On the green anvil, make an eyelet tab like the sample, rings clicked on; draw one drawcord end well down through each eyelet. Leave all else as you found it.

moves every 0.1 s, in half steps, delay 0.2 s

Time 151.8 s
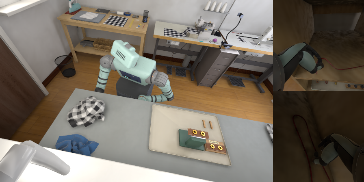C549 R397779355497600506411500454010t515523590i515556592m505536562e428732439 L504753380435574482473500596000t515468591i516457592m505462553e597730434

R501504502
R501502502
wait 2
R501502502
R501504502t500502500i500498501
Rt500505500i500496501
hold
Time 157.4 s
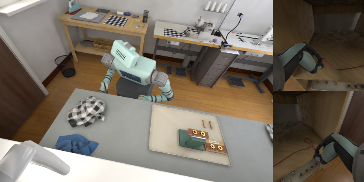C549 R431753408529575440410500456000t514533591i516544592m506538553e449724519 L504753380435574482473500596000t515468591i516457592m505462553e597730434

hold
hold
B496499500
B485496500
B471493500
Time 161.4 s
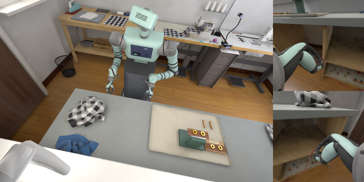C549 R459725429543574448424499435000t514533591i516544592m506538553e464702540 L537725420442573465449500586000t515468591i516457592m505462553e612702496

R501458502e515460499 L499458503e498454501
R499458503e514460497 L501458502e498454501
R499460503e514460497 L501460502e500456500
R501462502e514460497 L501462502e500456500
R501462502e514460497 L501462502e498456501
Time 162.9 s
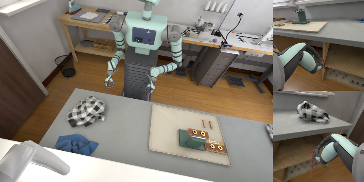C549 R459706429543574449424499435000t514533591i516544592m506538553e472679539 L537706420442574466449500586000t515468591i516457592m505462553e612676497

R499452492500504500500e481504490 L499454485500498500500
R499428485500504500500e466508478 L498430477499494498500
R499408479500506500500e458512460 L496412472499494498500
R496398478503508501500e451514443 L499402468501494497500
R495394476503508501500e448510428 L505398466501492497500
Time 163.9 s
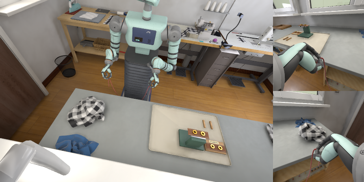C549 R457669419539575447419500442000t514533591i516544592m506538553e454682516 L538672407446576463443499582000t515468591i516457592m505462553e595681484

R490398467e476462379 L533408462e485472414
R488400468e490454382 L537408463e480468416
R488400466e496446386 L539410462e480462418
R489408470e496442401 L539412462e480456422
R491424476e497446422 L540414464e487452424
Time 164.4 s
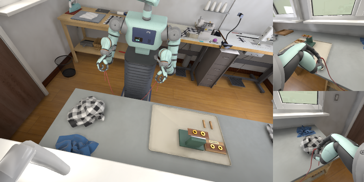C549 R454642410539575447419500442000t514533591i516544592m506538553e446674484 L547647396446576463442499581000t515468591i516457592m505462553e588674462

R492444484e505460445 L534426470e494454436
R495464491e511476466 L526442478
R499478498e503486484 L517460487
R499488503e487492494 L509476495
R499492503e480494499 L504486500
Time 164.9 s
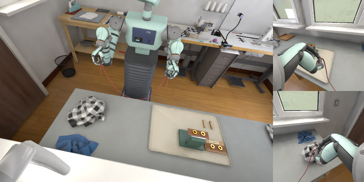C549 R451625403539575447419501442000t514533591i516544592m506538553e447662465 L556627387446576463442499582000t515468591i516457592m505462553e582663443

R499492503e479494501 L503492501
Re484494502 L503492501
hold
L501494504
hold
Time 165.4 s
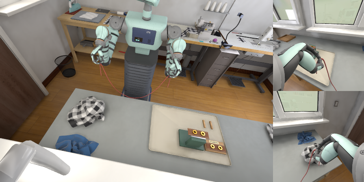C549 R451623403538575447419500442000t514533591i516544592m506538553e444660464 L557624385447576462442500581000t515468591i516457592m505462553e580661441

hold
hold
hold
hold
R501494504 L500494506
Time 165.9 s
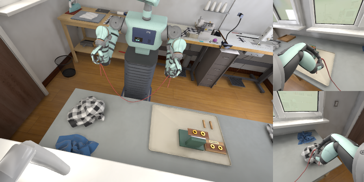C549 R451623403538575447419500442000t514533591i516544592m506538553e444660464 L558623385447576462442500581000t515468591i516457592m505462553e580660441

hold
R501496504
hold
hold
hold
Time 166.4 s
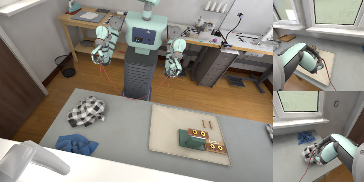C549 R451623403538575447419500442000t514533591i516544592m506538553e444660464 L557623386447576462442500581000t515468591i516457592m505462553e579661441

B501504500
B504512500
B506521500
B509529500
B511537500
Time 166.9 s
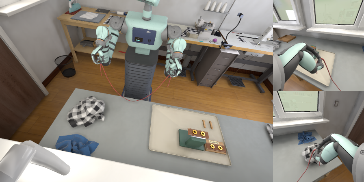C549 R452623403539575447419501442000t514533591i516544592m506538553e446660463 L558623385447576462442500581000t515468591i516457592m505462553e581661440

B513544501
B515549501
B517554500
B518559500
B519563501
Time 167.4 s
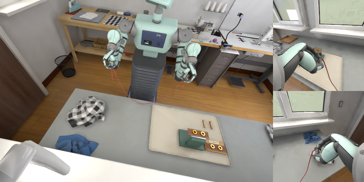C549 R473623392539575447419500442000t514533591i516544592m506538553e466660453 L580623375447576462442500581000t515468591i516457592m505462553e601661430

B519565501
B520566500
B520566500
B520565501
B519562501
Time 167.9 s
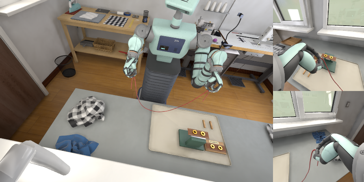C549 R506623376538575447419500442000t514533591i516544592m506538553e499660437 L612623359447576462442500581000t515468591i516457592m505462553e633661415

B518559500
B516555500
B514549500
B513543500
B511536501
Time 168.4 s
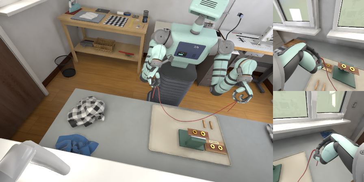C549 R538623360538576447419500441000t514533591i516544592m506538553e531660421 L644623343447576462442499581000t515468591i516457592m505462553e665661399

B509528501
R496496506 B506520500
B504512500
hold
hold
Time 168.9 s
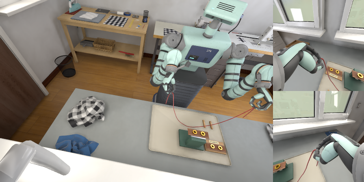C549 R556623352538576447419500441000t514533591i516544592m506538553e548660413 L662624335447576462441499581000t515468591i516457592m505462553e682661391

B500500500
hold
hold
hold
hold
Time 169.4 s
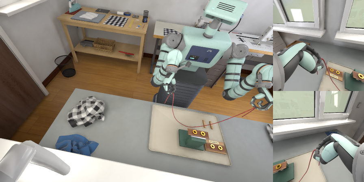C549 R556623352539575447419500441000t514533591i516544592m506538553e549660412 L662623335447576462441500581000t515468591i516457592m505462553e684661390

hold
hold
hold
hold
R506496504 L497496503500502500500e514498497
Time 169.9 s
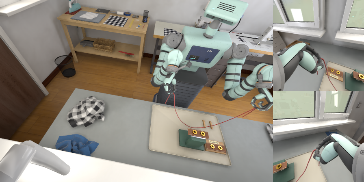C549 R556623351539575447419500441000t514533591i516544592m506538553e549660412 L662623335447576462441500581000t515468591i516457592m505462553e684661390

R510496505500498500500 L491496503500504500500e524496495
R519498506500494500500 L478500504500506500500e532494495
R528498507500492500500 L465502502500512500500
R539500507500488500500e494500502 L449504502500518500500
R550500509500484500500e476496505 L435504503500522500500
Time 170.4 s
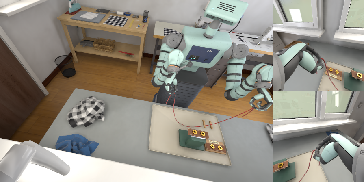C549 R558624352540575448420500440000t514533591i516544592m506538553e551660412 L660624335446576463443500582000t515468591i516457592m505462553e687660390

R555502512501482502500e467490504 L418508503500526500500
R559504510500482500500e461486499 L406510500500530500500
R563504509500482500500e460480496 L401510498498534501500
R563502509502482499500e464476494 L398512495498536501500
R557500511502482499500e474476493 L401512492500534500500
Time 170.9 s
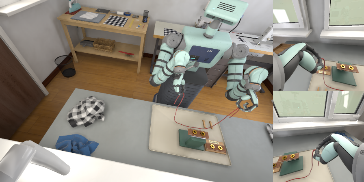C549 R572625353546576454429500429000t514533591i516544592m506538553e545659412 L640627335440576476463500593000t515468591i516457592m505462553e686658388

R551500511500482500500e482482492 L405512490500532500500
R541502508500486500500e497492492 L413514485499530503500
R534500505500490500500 L422512480499526503500e489476481
R525498506500492500500 L432510476500522500500e497468474
R517496506 L443510474500518500500e490470478
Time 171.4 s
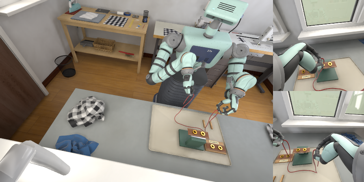C549 R587627355552577462441500420000t514533591i516544592m506538553e539654410 L613631332436577495492500600000t515468591i516457592m505462553e680655385

R510496505499496498500 L451510471499514503500
L457510471499510503500
L465508475498508501500
R501496504 L473504478498506501500e493476486
R503496503 L480502482500504500500e501476485
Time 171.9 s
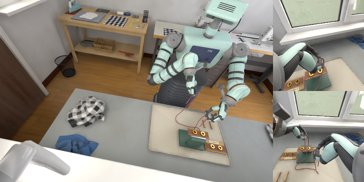C549 R591627356554576464444500417000t514533591i516544592m506538553e541654410 L598635325436577506508500600000t515468591i516457592m505462553e676647380

L486502486500504500500e501480487
L493500492e500488494
L497496497e499494498
hold
L501498502
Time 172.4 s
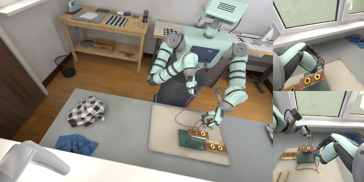C549 R591627356554576464444500417000t514533591i516544592m506538553e541654410 L592637320437577508513500599000t515468591i516457592m505462553e675642377

hold
hold
hold
hold
hold
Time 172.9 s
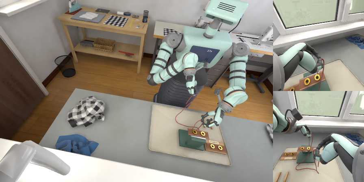C549 R591627356554576464444500417000t514533591i516544592m506538553e541654410 L592637319437577508513500599000t515468591i516457592m505462553e675642377

hold
hold
hold
hold
hold
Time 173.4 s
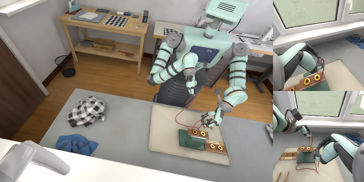C549 R591627356554576464444500417000t514533591i516544592m506538553e541654410 L592637319437577508513500599000t515468591i516457592m505462553e675642377

L503498501
hold
hold
L501496502
hold
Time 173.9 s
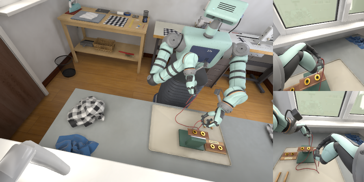C549 R591627356554576464444500417000t514533591i516544592m506538553e541654410 L592637319437577508513500599000t515468591i516457592m505462553e675642377

hold
hold
hold
hold
hold
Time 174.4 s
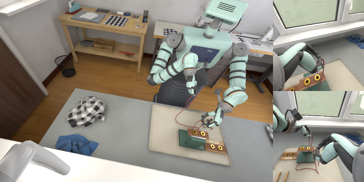C549 R591627356554576464444500417000t514533591i516544592m506538553e541654410 L592637319437577508513500599000t515468591i516457592m505462553e675642377

hold
hold
hold
hold
hold
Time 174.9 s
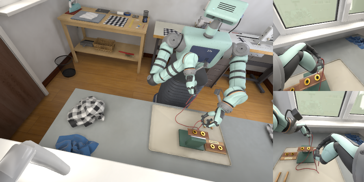C549 R591627356554576464444500417000t514533591i516544592m506538553e541654410 L592637319437577508513500599000t515468591i516457592m505462553e675642377

hold
hold
hold
hold
L503500508
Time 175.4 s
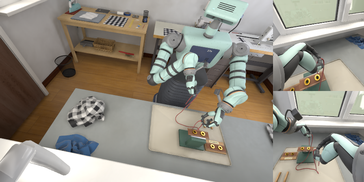C549 R591627356554576464444500417000t514533591i516544592m506538553e541654410 L592637319437577508513500599000t515468591i516457592m505462553e675642377

L506502511
L507504512
L506504511
L505506509
L504506505
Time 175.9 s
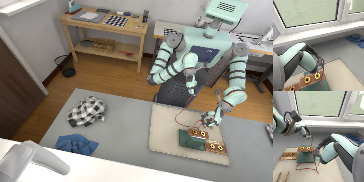C549 R591627356554576464444500417000t514533591i516544592m506538553e541654410 L593638321437577508513500599000t515468591i516457592m505462553e676643377

L503506501
L502506499
L500508500
L500508500
L501512502
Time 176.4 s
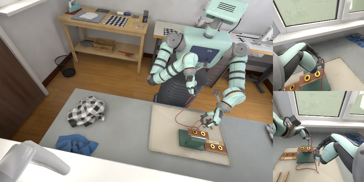C549 R591627356554576464444500417000t514533591i516544592m506538553e541654410 L593641321437577508513500599000t515468591i516457592m505462553e677645378

L501516502
L503520501
L503524501
L501530502
L501536502
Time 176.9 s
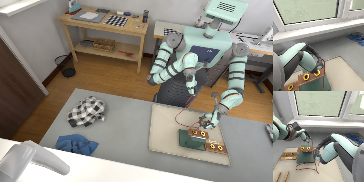C549 R591627356554576464444500417000t514533591i516544592m506538553e541654410 L593646321437577508513500599000t515468591i516457592m505462553e678647380

L503540501
L504540500
L504540499
L504538499
L506534498
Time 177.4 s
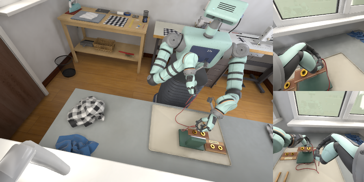C549 R591627356554576464444500417000t514533591i516544592m506538553e541654410 L594657321437577508513500599000t515468591i516457592m505462553e679652383

L506530498
L504520500
L503508501
L501502502
L501498502
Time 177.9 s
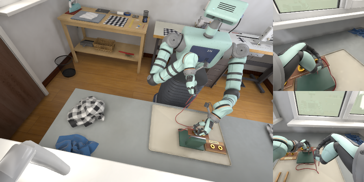C549 R591627356554576464444500417000t514533591i516544592m506538553e541654410 L594666320437577508513500599000t515468591i516457592m505462553e680655385

hold
hold
hold
hold
hold
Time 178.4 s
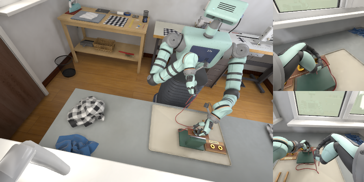C549 R591627356554576464444500417000t514533591i516544592m506538553e541654410 L595667320437577508513500599000t515468591i516457592m505462553e680655386

hold
Lt501493496i501506496m500500501
Lt501500498i500497498m500500502
Lt500507500i499490500m500501505
Lt500508500i499488500m500501508
Li499491501
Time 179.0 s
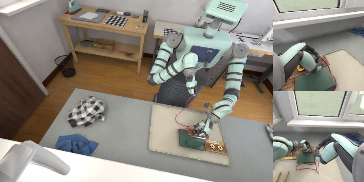C549 R591627356554576464444500417000t514533591i516544592m506538553e541654410 L595667320437577508513500599000t515468590i516456591m505462554e680655386

Lm500500504
hold
hold
hold
hold
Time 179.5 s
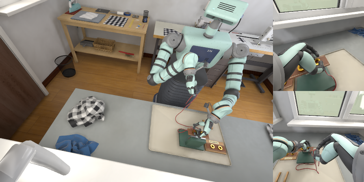C549 R591627356554576464444500417000t514533591i516544592m506538553e541654410 L595667320437577508513500599009t514476590i515445591m505464562e680655386

R504498499 L505472502
R509498495500498500500 L510448503
R517498487500492500500 L522442507500496500500
R522502479500488500500 L539446513500490500500
R532504467500484500500 L563456526500480500500
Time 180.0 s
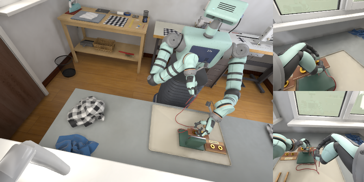C549 R592627355554576464445500417000t514533591i516544592m506538553e542654409 L595661320437577508513500599009t514476590i515445591m505464562e680654384

R541506455500480500500 L584468537500472500500
R544508447498478501500 L596472541501468502500
R544510441498476501500 L599474542500468500500
R542512440500476500500 L597476543500468500500
R535512440499480498500 L596476541502468499500
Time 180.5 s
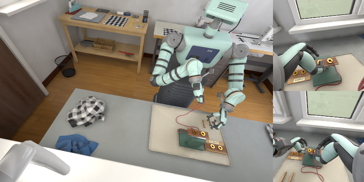C549 R601630344559577474459500409000t514533591i516544592m506538553e547653406 L614651326436576495492500600009t514476590i515445591m505464562e690659389

R530510444497484499500 L598476540501466497500e534518528
R524510449497488499500 L596476541499466498500
R517510453 L589476540500470500500
R512508457499496498500 L581478534502472499500
R508506463500496500500 L561484527501478497500
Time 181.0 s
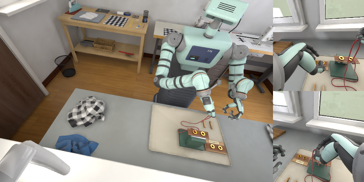C549 R610634328562577485476500403000t514533591i516544592m506538553e552649401 L641644336440576475462501593009t515476590i515445591m505464562e700665398

R506506470 L539490518501486497500
R504504477497498499500 L521492511502492499500
R501504485 L511494507500496500500
R499500492 L504496505
R500498496500500500500
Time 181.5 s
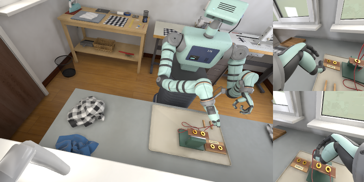C549 R613636318563576487480500402000t514533591i516544592m506538553e555645398 L656641342446577466447500585009t515476590i515445591m505464562e701669403

L501496504500498500500
L501496504
hold
hold
hold
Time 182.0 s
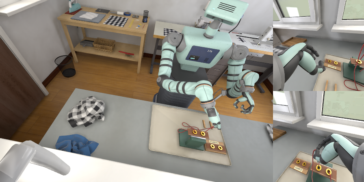C549 R613637316563576487480500402000t514533591i516544592m506538553e556645397 L657641342446576465446500584009t515476590i515445591m505464562e701669403

hold
hold
hold
hold
hold
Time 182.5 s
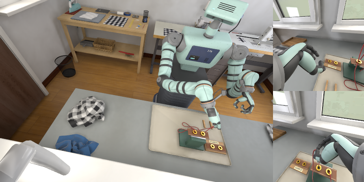C549 R613637316563576487480500402000t514533591i516544592m506538553e556645397 L657641342446576465446500584009t515476590i515445591m505464562e701669403

hold
hold
R498498501
hold
R499496503
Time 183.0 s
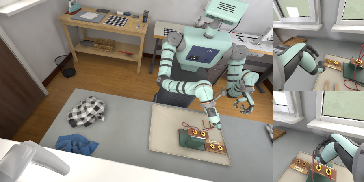C549 R613637316563576487480500402000t514533591i516544592m506538553e556645397 L657641342446576465446500584009t515476590i515445591m505464562e701669403

hold
hold
hold
hold
hold
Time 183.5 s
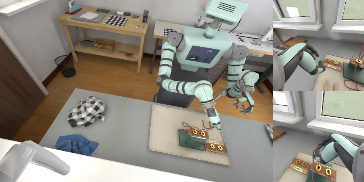C549 R613637316563576487480500402000t514533591i516544592m506538553e556645397 L657641342446576465446500584009t515476590i515445591m505464562e701669403

hold
hold
hold
hold
hold
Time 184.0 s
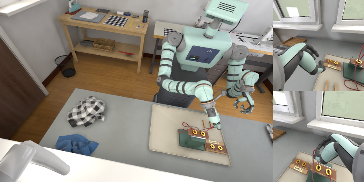C549 R613637316563576487480500402000t514533591i516544592m506538553e556645397 L657641342446576465446500584009t515476590i515445591m505464562e701669403

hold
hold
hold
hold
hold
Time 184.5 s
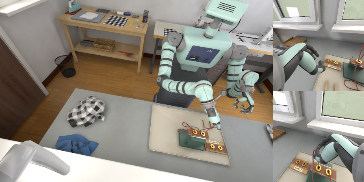C549 R613637316563576487480500402000t514533591i516544592m506538553e556645397 L657641342446576465446500584009t515476590i515445591m505464562e701669403

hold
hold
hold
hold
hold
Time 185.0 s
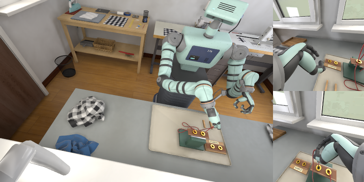C549 R613637316563576487480500402000t514533591i516544592m506538553e556645397 L657641342446576465446500584009t515476590i515445591m505464562e701669403

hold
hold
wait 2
R497502503
R498508505
R498510505
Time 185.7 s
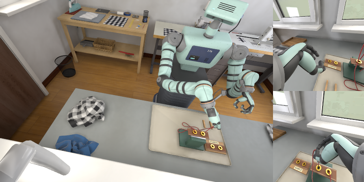C549 R613637316563576487480500402000t514533591i516544592m506538553e556645397 L657641342446576465446500584009t515476590i515445591m505464562e701669403

R497510503
R498508501
R499508498
R499508498
R500508500
